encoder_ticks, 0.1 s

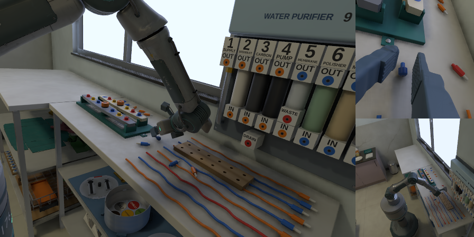R joints 4 50 93 67 65 31, 633 166 881, 3 83 -55, 98 8 16, 25. Torso joints 134. Base. Camera 292 -493 1197, 50 80 -33, 87 -48 15
2093,2613,3103,2807,2791,2396,25,134,0,0,2048

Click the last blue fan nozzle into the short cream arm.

2092,2623,3096,2803,2795,2387,20,134,0,0,2048
